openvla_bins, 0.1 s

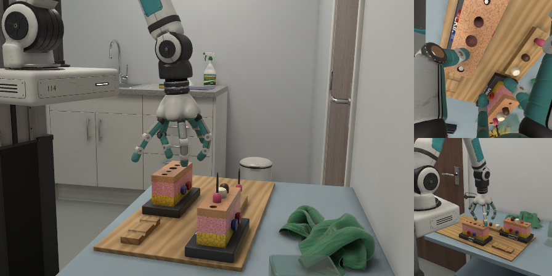R -61 42 1049, 6 98 19, 71 9 -70, 79, tips 0 -45 146, 112 -36 129, 26 36 147, -31 43 147, -109 -36 131. Camera 1170, 2 -98 -19

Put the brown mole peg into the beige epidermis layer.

148 136 129 127 113 128 126 128 128 128 128 128 128 128 128 128 128 128 128 128 128 128
